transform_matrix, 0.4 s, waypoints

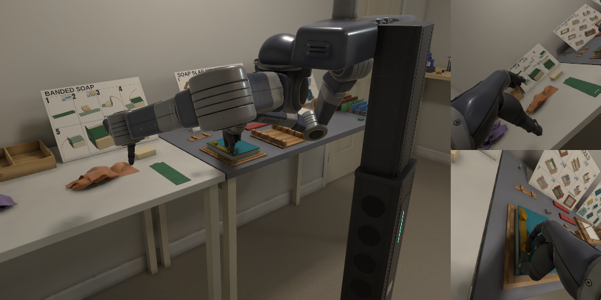R 489 -112 35, 5 -3 -100, 79 -62 5, 7, tips 18 31 106, 18 62 108, 7 45 63, -10 43 56, -22 41 51. L 472 363 223, 47 -28 -84, -72 43 -55, 96, tips 15 12 123, 21 -106 124, 4 -106 125, -13 -107 122, -28 -104 102. Base. Camera -331 941 583, 58 -73 -38, -79 -62 -2
right matrix: 0.616 0.786 0.048 0.489 0.788 -0.616 -0.025 -0.112 0.010 0.054 -0.999 0.035; gripper: 0.007; thumb: 0.018 0.031 0.106; index: 0.018 0.062 0.108; middle: 0.007 0.045 0.063; ring: -0.010 0.043 0.056; little: -0.022 0.041 0.051
left matrix: -0.518 -0.717 0.467 0.472 -0.856 0.433 -0.283 0.363 0.000 -0.547 -0.837 0.223; gripper: 0.096; thumb: 0.015 0.012 0.123; index: 0.021 -0.106 0.124; middle: 0.004 -0.106 0.125; ring: -0.013 -0.107 0.122; little: -0.028 -0.104 0.102
base: 0.000 0.000 0.000

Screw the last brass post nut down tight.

right matrix: 0.614 0.788 0.044 0.489 0.789 -0.614 -0.028 -0.112 0.005 0.052 -0.999 0.035; thumb: 0.018 0.031 0.107; ring: -0.011 0.042 0.056; little: -0.022 0.041 0.052
left matrix: -0.518 -0.716 0.468 0.472 -0.856 0.433 -0.283 0.363 0.000 -0.547 -0.837 0.223
